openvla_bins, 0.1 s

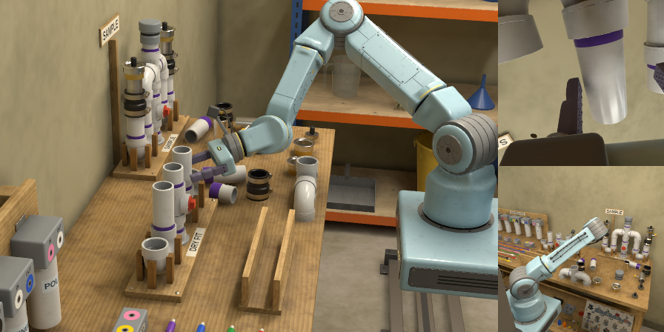R -132 -7 1805, -93 32 -16, 29 41 -86, 67. Base. Camera 903, 3 -91 -42

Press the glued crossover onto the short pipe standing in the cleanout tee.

141 124 133 132 132 118 237 128 128 128
